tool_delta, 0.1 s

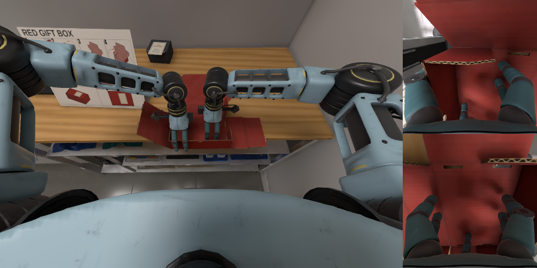R 39 489 293, -1 100 -2, 1 -2 -100, 111, tips 19 -64 130, 19 63 131, -19 64 131, -19 -63 131. L -78 489 241, 0 98 -22, -1 22 98, 97, tips 19 57 131, 19 -56 131, -19 -56 131, -19 57 131. Base. Head 0 63. Camera 1358, 0 89 46, 100 0 0

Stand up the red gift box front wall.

R507493461476486505501t500496499i500505499m500505499r500495499 L502507511499500500485t500500500i500514504m500514504r500500500 B500500500 E500500
